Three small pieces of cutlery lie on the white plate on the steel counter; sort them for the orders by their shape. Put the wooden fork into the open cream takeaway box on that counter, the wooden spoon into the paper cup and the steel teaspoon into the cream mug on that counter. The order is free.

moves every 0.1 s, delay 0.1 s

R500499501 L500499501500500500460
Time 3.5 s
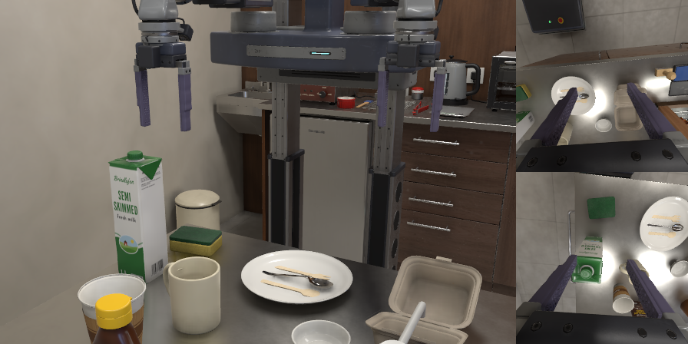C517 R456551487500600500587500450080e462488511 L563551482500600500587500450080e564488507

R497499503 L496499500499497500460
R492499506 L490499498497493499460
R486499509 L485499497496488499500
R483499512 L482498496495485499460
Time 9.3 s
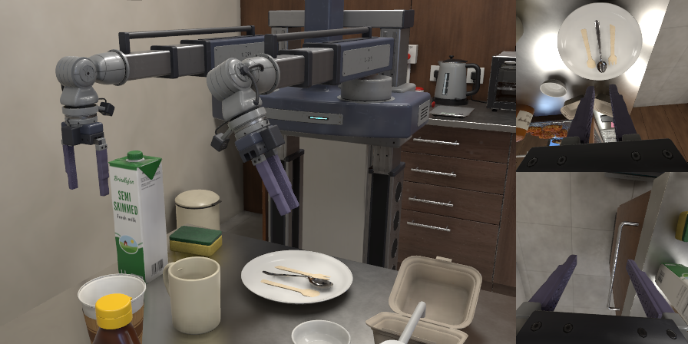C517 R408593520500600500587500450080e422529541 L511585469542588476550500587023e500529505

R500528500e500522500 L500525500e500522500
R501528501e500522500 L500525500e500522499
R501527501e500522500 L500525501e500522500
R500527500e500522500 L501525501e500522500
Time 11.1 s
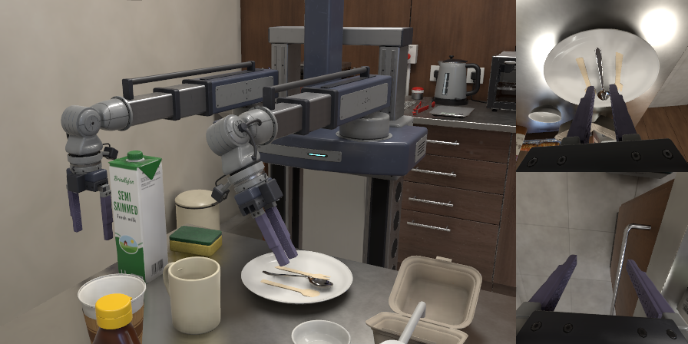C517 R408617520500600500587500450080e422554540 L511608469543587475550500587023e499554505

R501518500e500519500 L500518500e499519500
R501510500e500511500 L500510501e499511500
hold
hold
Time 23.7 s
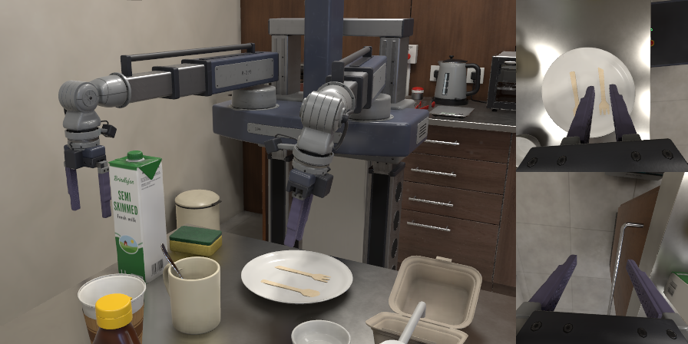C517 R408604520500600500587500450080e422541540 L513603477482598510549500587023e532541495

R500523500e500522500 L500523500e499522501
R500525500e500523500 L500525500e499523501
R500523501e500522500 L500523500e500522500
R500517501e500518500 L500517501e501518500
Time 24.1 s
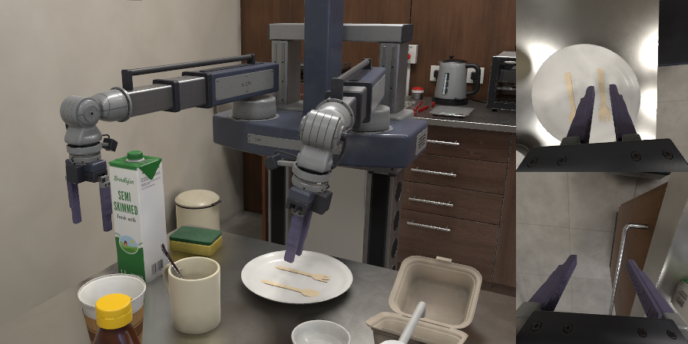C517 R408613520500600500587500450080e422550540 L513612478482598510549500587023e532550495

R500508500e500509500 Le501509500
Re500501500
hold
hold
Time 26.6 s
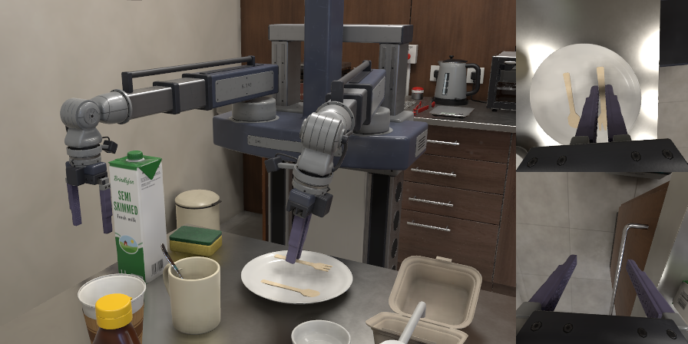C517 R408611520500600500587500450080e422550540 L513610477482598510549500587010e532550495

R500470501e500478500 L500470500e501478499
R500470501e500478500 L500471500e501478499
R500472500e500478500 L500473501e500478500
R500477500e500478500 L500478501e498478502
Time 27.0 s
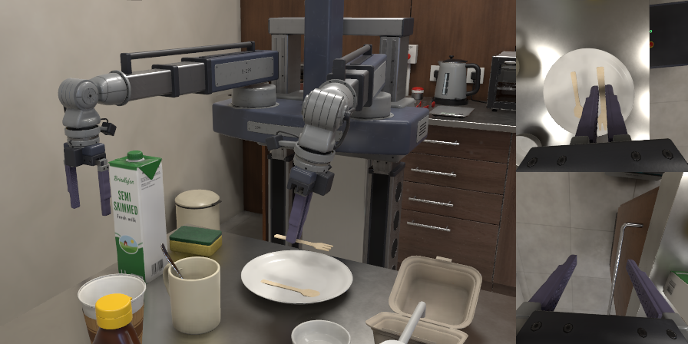C517 R408602520500600500587500450080e422540541 L513600478481598511549500587010e533540495

R500486500e500487500 L500486500e498487501
hold
hold
hold
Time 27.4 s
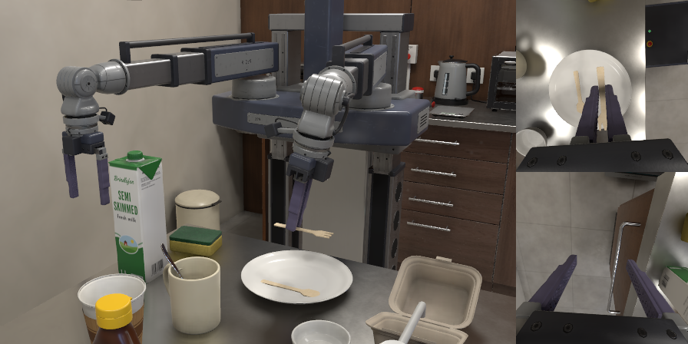C517 R408597520500600500587500450080e422534540 L513595477482598510549500587010e532534495

hold
L509500494500497496500
L519501486501494492500
L526502479501491490500
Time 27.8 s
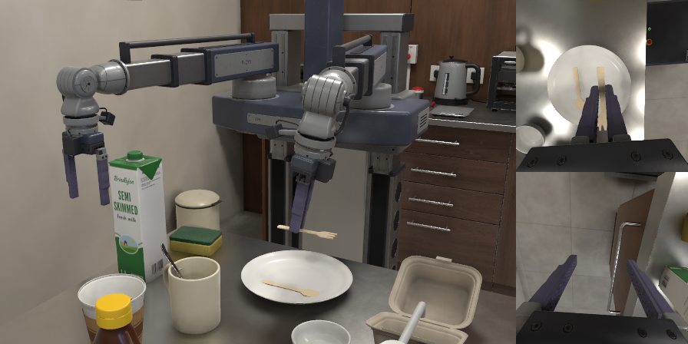C517 R408597520500600500587500450080e422534540 L516596476485598510547498588010e532534494

L531501475501489488500
L532500474501489487500
L533499474501489486500
L533497474501489486500
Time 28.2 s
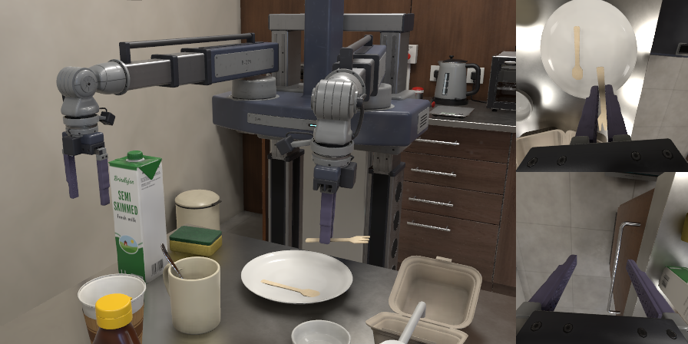C517 R408597520500600500587500450080e422534540 L528597465501599511531489594010e535534484

L533496475502488486500
L532495475501488486500
L532494475501489486500
L532492475501489486500
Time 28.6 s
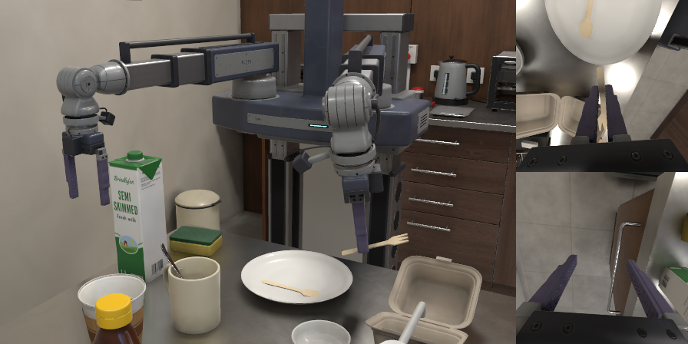C517 R408597520500600500587500450080e422534540 L542595454519597515511483598010e536534471

L532491475501489486500
L532490475502489487500
L531489476502489487500
L525490481501491489500
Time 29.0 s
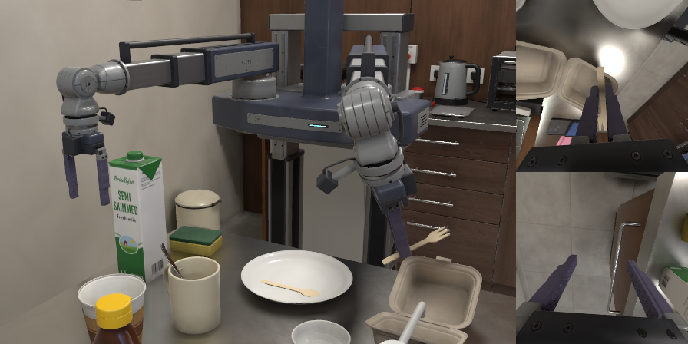C517 R408597520500600500587500450080e422534540 L556592443534591522491480598010e539534456

L517492488500494492500
L509495495
hold
hold
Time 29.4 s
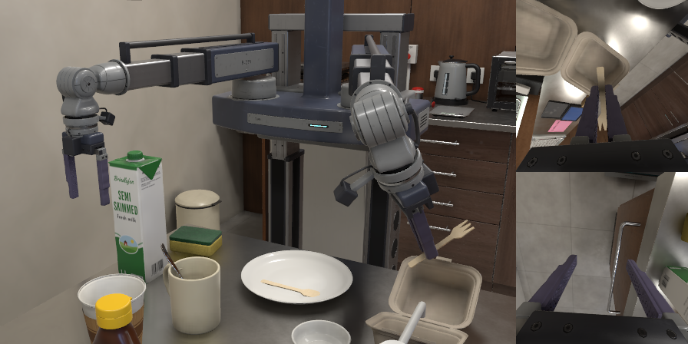C517 R408597520500600500587500450080e422534540 L563589438541588525482481596010e541534447

hold
L500499500
R500504501e500505500 L500503500e500505499
R500511501e500512500 L500511500e500512499
R500519501e500519500 L500519501e501519500
R500526501e500522500 L500525501e502522501
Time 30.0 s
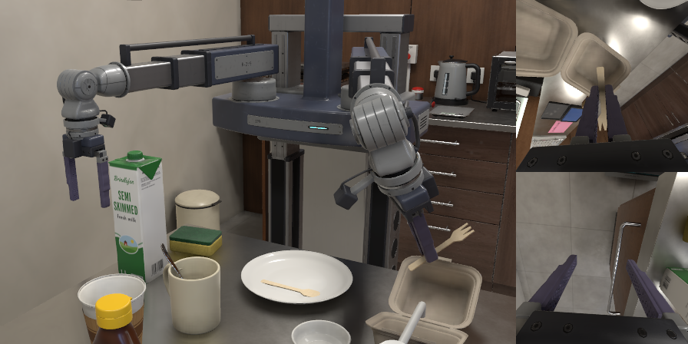C517 R408599520500600500587500450080e422536540 L563592438541588525482481597010e541536447

R500528501e500523500 L500528501e503523501
R500528500e500523500 L500527500e502523501
R500527500e500522500 L500525500e501522500
R500527501e500522500 L500524501e500522499
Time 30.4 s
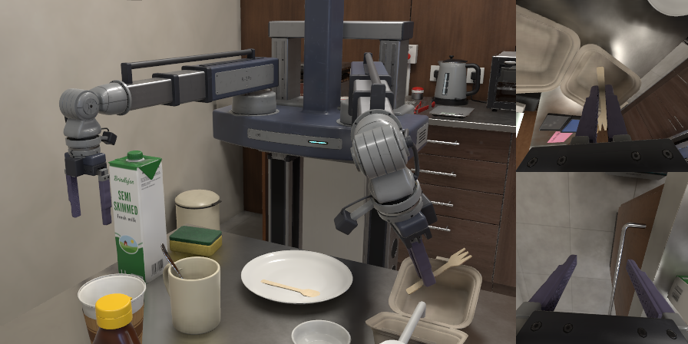C517 R408609520500600500587500450080e422546540 L563602438540589524483482597010e542546448

R500524501e500522500 L500521501e498522499
R500516501e500518500 L499514501e497518498
hold
hold
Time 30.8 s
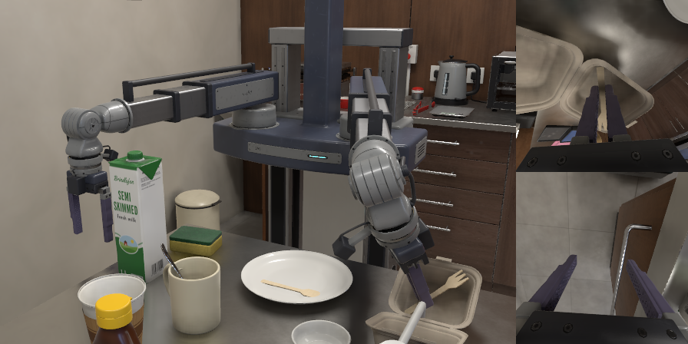C517 R408618520500600500587500450080e422556540 L562611438541588525482481597010e541556447

L501498501
hold
hold
L500499500500500500510
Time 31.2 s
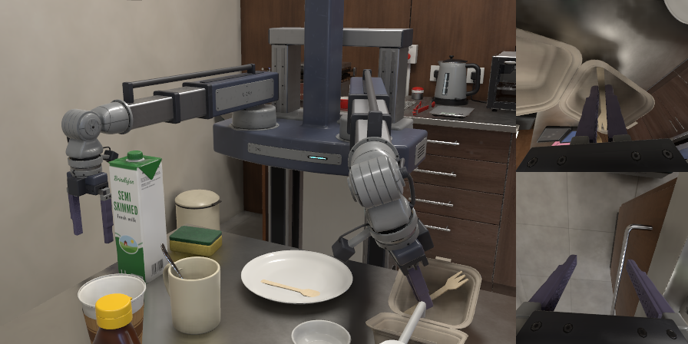C517 R408618520500600500587500450080e422556541 L563611438541588525482481597010e541556447

L500499500500500500507
L500499501
hold
hold
hold
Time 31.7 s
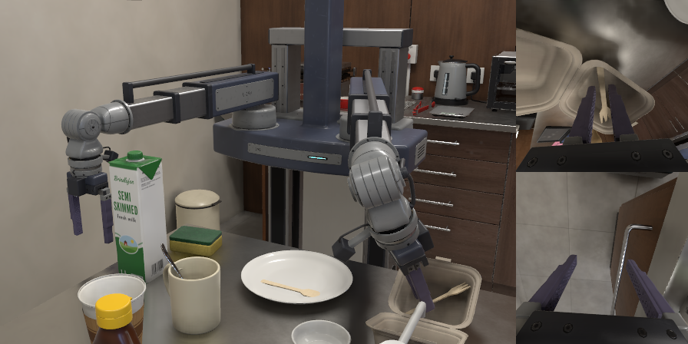C517 R408618520500600500587500450080e422556540 L563611438541588525482481597020e541556447

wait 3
R500498500 L500497500
R500492500e500493500 L500492500e499493499
R501484501e500485500 L500483501e500485499
R501476501e500479500 L500476501e499479499
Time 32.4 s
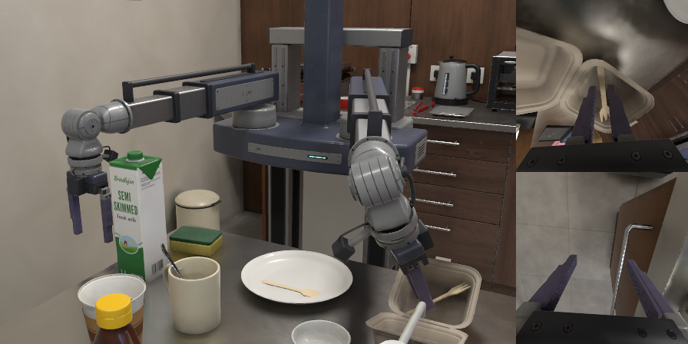C517 R408618520500600500587500450080e422555540 L563610438541588525482481597017e541555447

R500472501e500477500 L500471501e498477498
R500472500e500477500 L500471501500500500500e498477498
R500474501e500478500 L500474501e500478499
R500480501e500481500 L500481501e502481501
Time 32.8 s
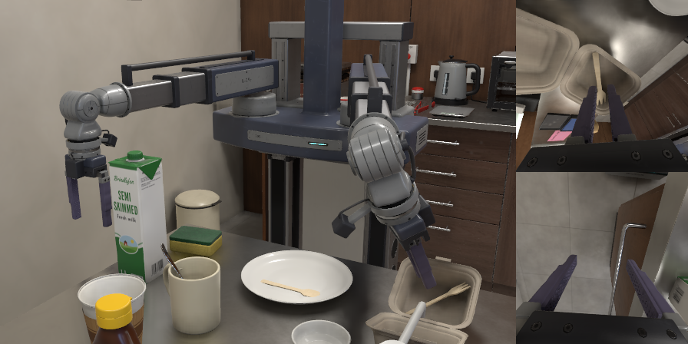C517 R408609520500600500587500450080e422545540 L562601438542587525482481596017e541545447

R500489501 Le502490501
hold
L500500500
hold
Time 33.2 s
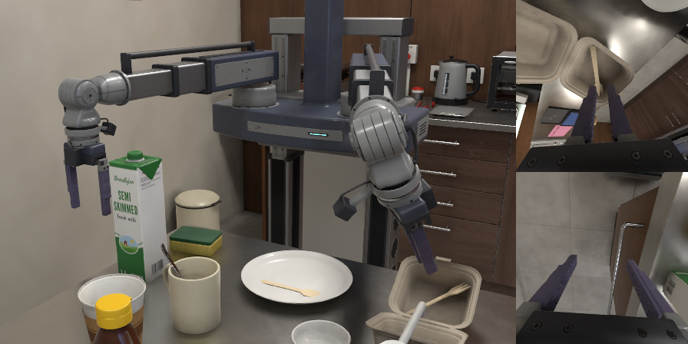C517 R408603520500600500587500450080e422540540 L562595438541588525482481597017e541540447

hold
L489499506499504501506
L476501512498508501500
L465501517497512502500
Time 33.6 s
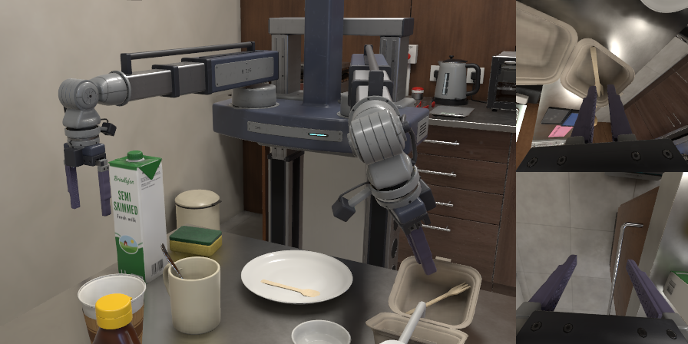C517 R408603520500600500587500450080e422540540 L561595439541588524484481597017e540540448

L459502520496514503500
L457502521495515503500
L457502521496515503500
L457502520496514503500
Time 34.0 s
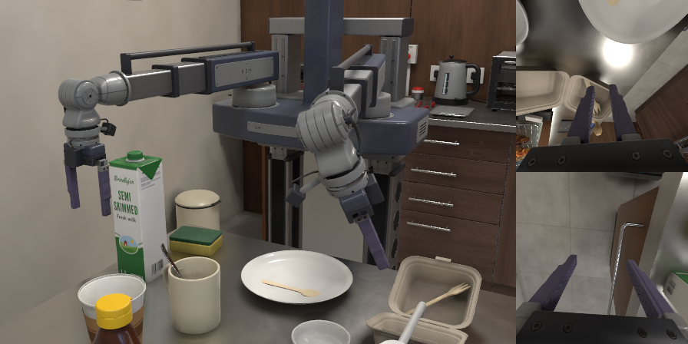C517 R408603520500600500587500450080e422540540 L544597446542590511504486599023e526540464

L457501520496514503500
L456501520496515503500
L456501520496515503500
L456500521496515503500
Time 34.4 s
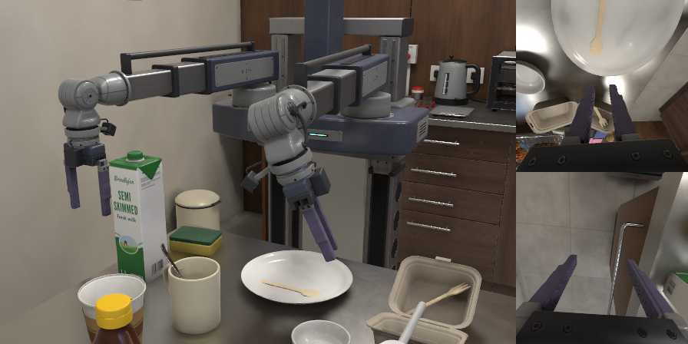C517 R408603520500600500587500450080e422540540 L526598455539592496526493596023e511540480

L458500520496514503500
L467500516497511503500
L477499511498508502500
L489499505
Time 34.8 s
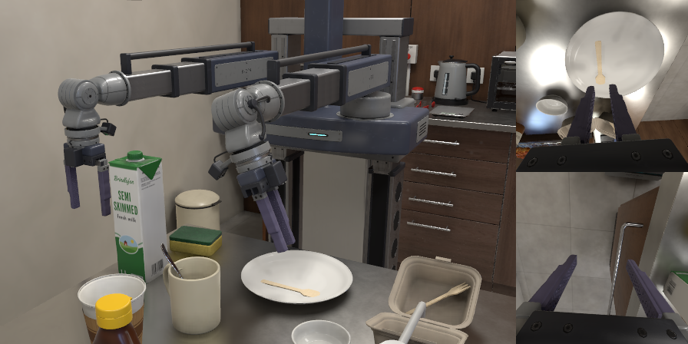C517 R408603520500600500587500450080e422540540 L508598463534593484545499589023e500540494

hold
L500499500
hold
L500499501
R500503500e500505500 L501504501e501505500
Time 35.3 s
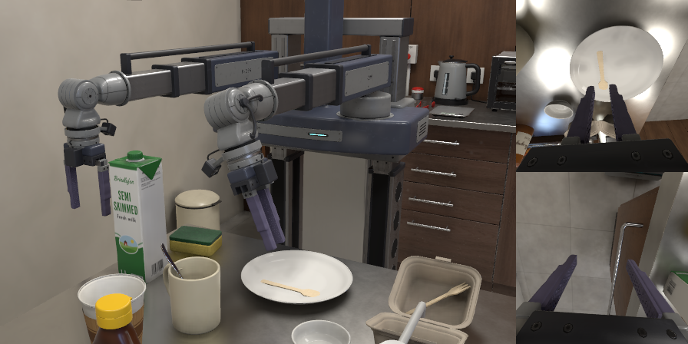C517 R408603520500600500587500450080e422540540 L505598464533593482548500588023e498540496

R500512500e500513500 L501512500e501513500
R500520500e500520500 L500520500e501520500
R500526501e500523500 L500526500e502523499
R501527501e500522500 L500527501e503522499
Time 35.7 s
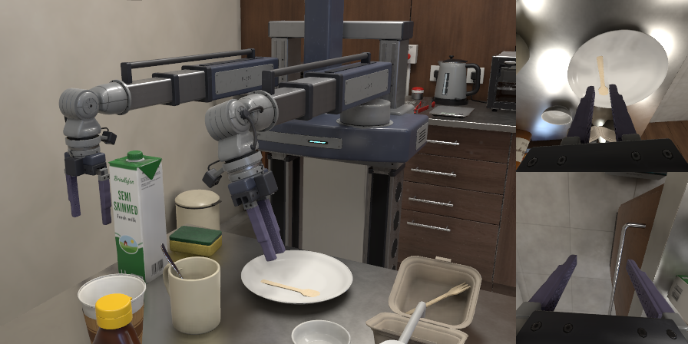C517 R408608520500600500587500450080e422545540 L505603464533593482548500588023e498545496

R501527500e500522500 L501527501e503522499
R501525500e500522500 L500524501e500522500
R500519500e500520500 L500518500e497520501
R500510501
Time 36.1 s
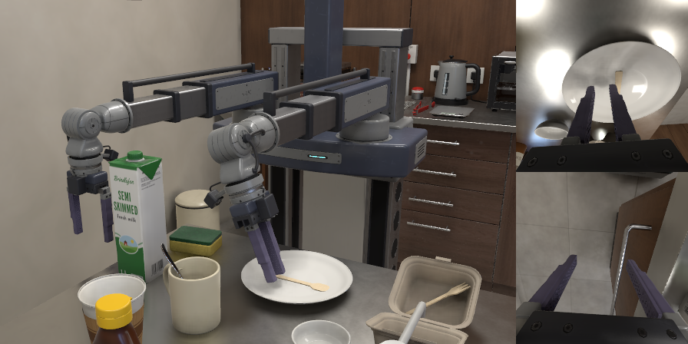C517 R408618520500600500587500450080e422555540 L505614464532593483548500588023e499555496

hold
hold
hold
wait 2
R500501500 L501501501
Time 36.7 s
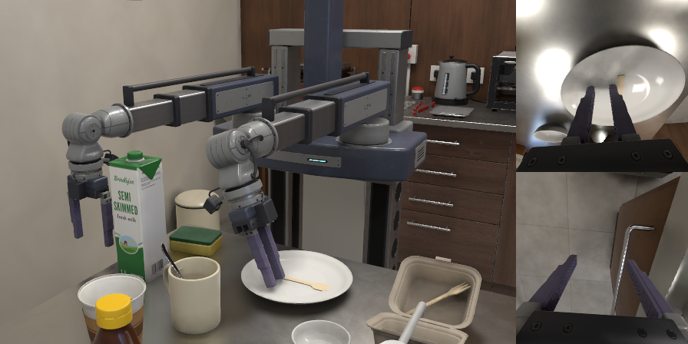C517 R408620520500600500587500450080e422558541 L505616464533593482548500588023e498558496

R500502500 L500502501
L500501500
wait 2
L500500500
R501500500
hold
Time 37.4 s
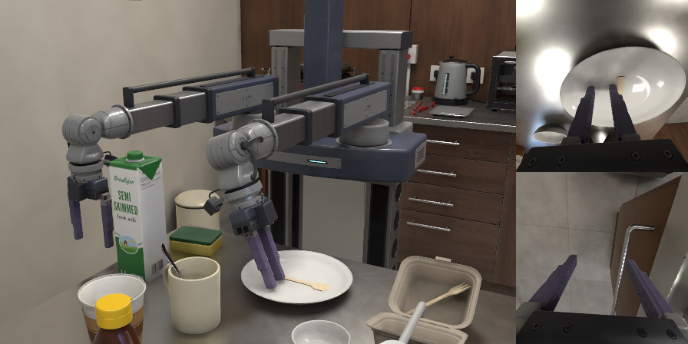C517 R408621520500600500587500450080e422558540 L505617464533593482548500588023e498558496

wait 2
R500498500 L500498500
R500491500e500492500 L500492500e501492500
R500483500e500484500 L501483500e501484500
R500477501e500479500 L501477500e500479500
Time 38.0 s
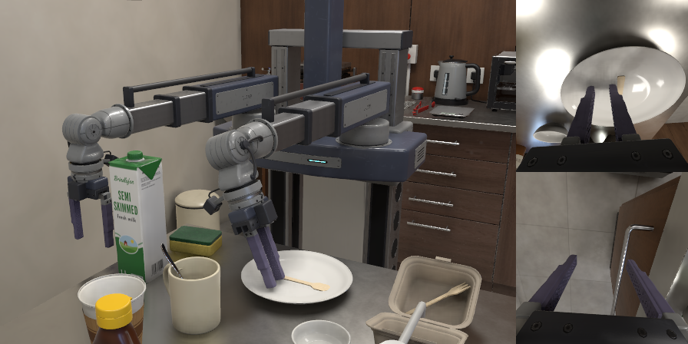C517 R408620520500600500587500450080e422557540 L505616464533593482548500588023e498557496

R500477501e500478500 L500477500e500478500
R500482500e500483500 L500482500e500483500
R500491500 L500491501
hold
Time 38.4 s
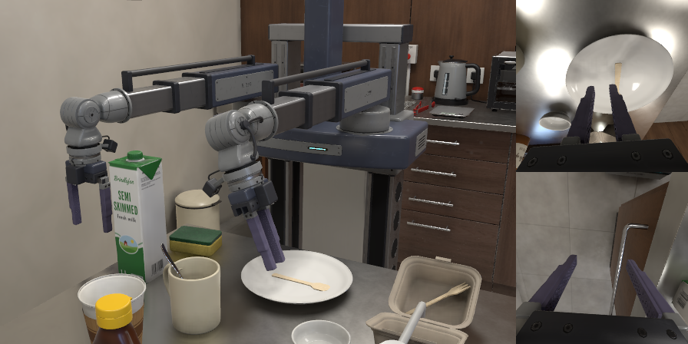C517 R408612520500600500587500450080e422549540 L505607464533593482548500588023e498549496

hold
hold
hold
L507499507500501500500
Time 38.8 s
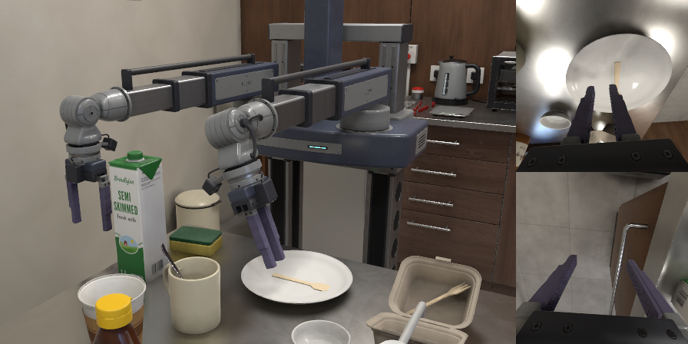C517 R408611520500600500587500450080e422549540 L505607464533593482548500588023e498549496

L512499513500502500500
L513499515
L511499512500501501500
L506499507
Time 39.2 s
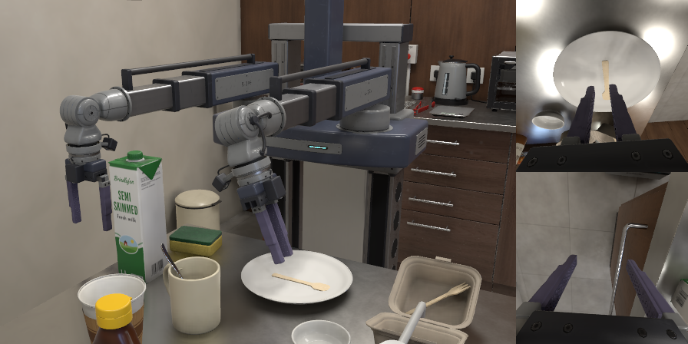C517 R408611520500600500587500450080e422549540 L509607469532593481550500587023e502549501

hold
hold
hold
hold
R501504500e500505500 L501504501e500505500
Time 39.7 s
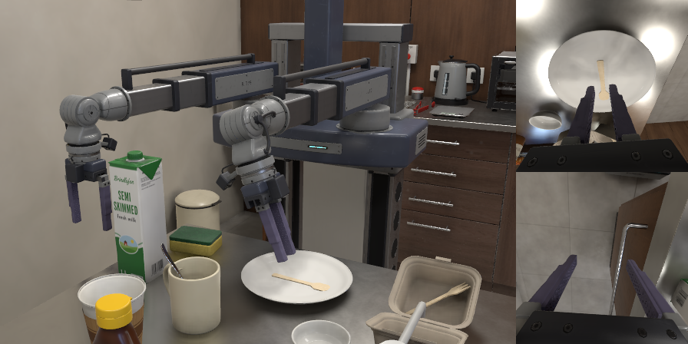C517 R408611520500600500587500450080e422548540 L510607470532593481550500587023e504548503

R501512500e500513500 L501512501e500513500
R500519500e500519500 L501519500e500519500
R500521501e500521500 L500520500e499521500
R500516501e500517501 L500516500e499517500
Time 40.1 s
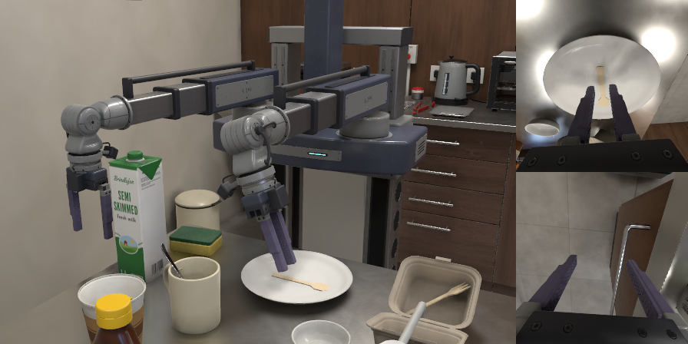C517 R408617520500600500587500450080e422553540 L510613470532593481550500587023e504553503

Re500509500 Le499509500
hold
R501498500
hold
